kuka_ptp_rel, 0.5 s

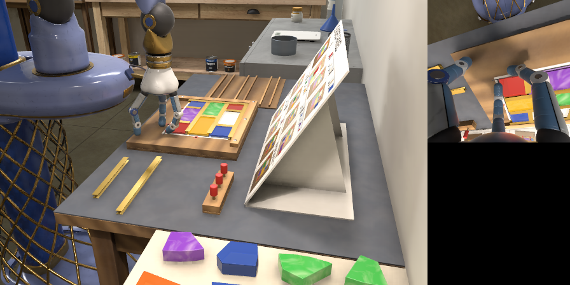R joints 15 29 1 133 -7 20 -53, 371 -89 32, -4 -3 -100, 70 71 -5, 57, tips 0 -60 147, 23 12 147, -21 11 147. Torso joints 585. Base. Camera 739 -929 435, -24 86 -45, 97 26 -2

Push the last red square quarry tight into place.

PTP_REL {A1 0.87, A2 1.40, A3 0.37, A4 -3.38, A5 0.07, A6 1.98, A7 -0.70}
GRIP(57.5)
SET_index({index_x -7.8, index_y -4.3, index_z -1.2})
SET_middle({middle_x 0.6, middle_y 0.3, middle_z -0.3})
